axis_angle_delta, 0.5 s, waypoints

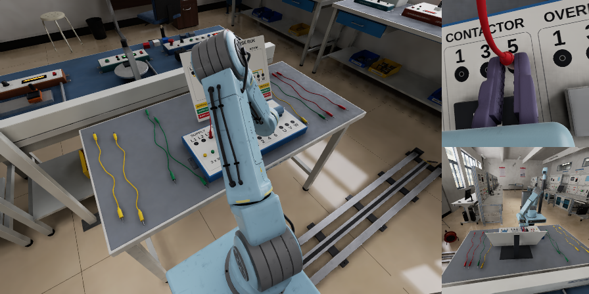R 535 -264 879, 80 0 -60, 0 -100 0, 10. Base. Head -32 49. Camera 6 144 1481, 56 -34 -76, -52 -85 0

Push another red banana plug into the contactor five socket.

position: 0.0 0.0 -1.5; rotation: 0.09 0.99 0.09 0.2; gripper: 0.0
